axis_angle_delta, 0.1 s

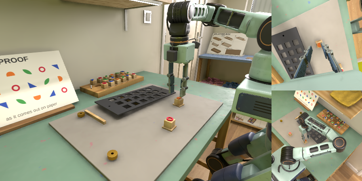R 306 119 76, 0 -10 -99, -99 10 -1, 41. Base. Camera 27 672 301, 63 -69 -36, -74 -67 0

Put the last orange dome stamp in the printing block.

position: -1.1 -0.1 -0.4; rotation: -0.07 0.92 0.38 0.9
base: 0.0 0.0 0.0
